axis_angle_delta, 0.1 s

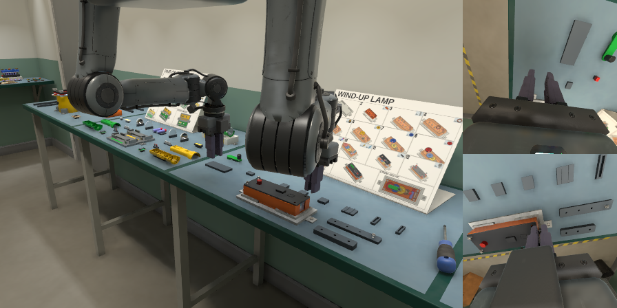R 337 -119 882, -1 0 -100, 0 -100 0, 8. L 313 224 892, 0 0 -100, 100 1 0, 23. Base. Camera -362 -514 1245, 67 66 -34, 70 -71 0

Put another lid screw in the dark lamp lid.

right position: 0.0 1.6 -0.2; rotation: 0.99 -0.11 -0.13 0.2; gripper: 0.0
left position: 0.0 0.0 0.0
